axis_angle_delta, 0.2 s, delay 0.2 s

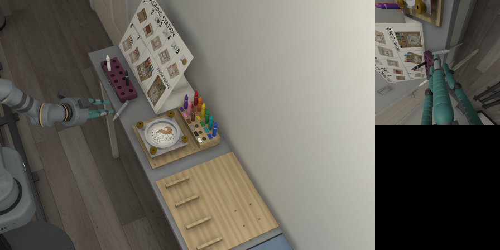R 504 190 921, 75 29 -59, -27 -69 -68, 30. Base. Camera 299 -895 2295, 27 53 -81, 91 -41 4

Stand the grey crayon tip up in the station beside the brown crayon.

position: -1.5 -1.3 -1.3; rotation: -0.07 0.56 -0.83 4.5
base: 0.0 0.0 0.0
